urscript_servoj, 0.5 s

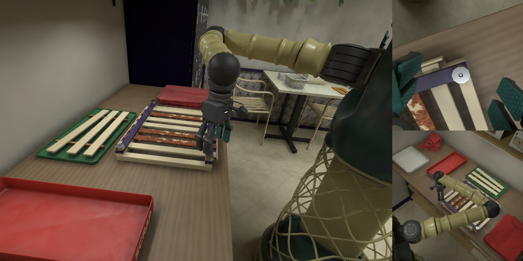R joints 105 80 73 130 91 87 -47, 532 -386 107, 0 0 -100, 99 11 0, 90. Torso joints 637. Base. Camera 971 -38 457, -62 -61 -49, -73 68 8
servoj([1.8271, 1.3946, 1.2796, 2.2679, 1.5831, 1.5101, -0.8159])
rq_move(50)
set_torso([0.637])
set_base([0.000, 0.000, 0.0000])

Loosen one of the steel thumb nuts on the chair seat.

servoj([1.8053, 1.3822, 1.2555, 2.2560, 1.5453, 1.4819, -0.8136])
rq_move(139)
set_base([0.000, 0.000, -0.0004])
